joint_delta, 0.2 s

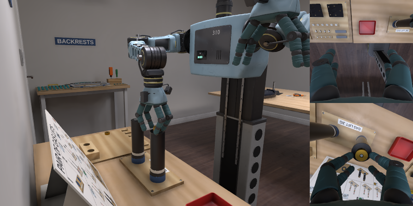R joints 84 -1 -97 76 86 -82 -32, 437 84 198, 0 0 -100, -34 94 0, 33, tips 18 -25 131, 19 25 130, -19 25 131, -19 -25 131. L joints -38 87 67 126 106 -115 127, 321 372 412, 0 0 -100, 0 -100 0, 112, tips 19 66 131, 19 -66 131, -19 -66 131, -19 66 131. Torso joints 775. Base. Camera 758 632 416, -50 -84 -21, -86 51 0

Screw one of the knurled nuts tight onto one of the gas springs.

R501495500497501498416499t500500500i500500500m500500500r500500500 B500500500
